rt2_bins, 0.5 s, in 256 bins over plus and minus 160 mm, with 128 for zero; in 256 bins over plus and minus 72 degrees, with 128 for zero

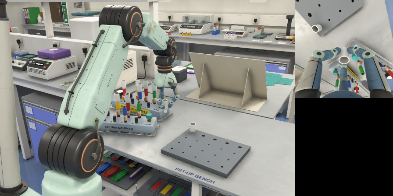R 551 105 152, 1 0 -100, -43 90 0, 18, tips 0 -17 145, 15 9 146, -15 8 146. Base. Camera -403 -520 635, 74 56 -37, 59 -81 -4

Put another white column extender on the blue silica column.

0 96 210 151 128 129 143 249 128 128 128 128 128 128 128 129 129 128 128 128
